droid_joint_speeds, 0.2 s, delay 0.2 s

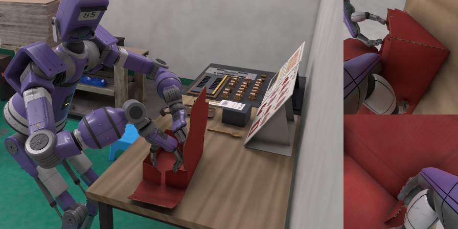R joints 79 47 -41 108 51 -80 27, 566 -192 85, -1 0 -100, 96 28 -1, 52, tips 15 13 124, 21 81 125, 4 80 124, -12 83 122. L joints 87 47 -74 108 49 -30 -28, 574 50 34, 66 -6 -75, -7 99 -15, 12, tips 14 -36 123, 21 -63 125, 5 -63 125, -12 -62 121. Torso joints 374. Base. Camera 940 -1153 764, -31 85 -43, 93 36 4

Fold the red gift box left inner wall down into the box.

[0.00, -0.01, 0.00, -0.01, 0.00, 0.00, -0.01, 0.44, 0.000, 0.000, 0.000, 0.000, 0.000, 0.000, 0.000, 0.000, 0.000, 0.000, 0.000, 0.000, -0.42, 0.02, 0.22, 0.02, -0.63, 0.33, 0.16, 1.00, 0.001, 0.039, 0.019, 0.000, -0.027, 0.012, -0.001, -0.005, 0.001, 0.000, 0.000, 0.000, 0.000, 0.000, 0.000, 0.00]
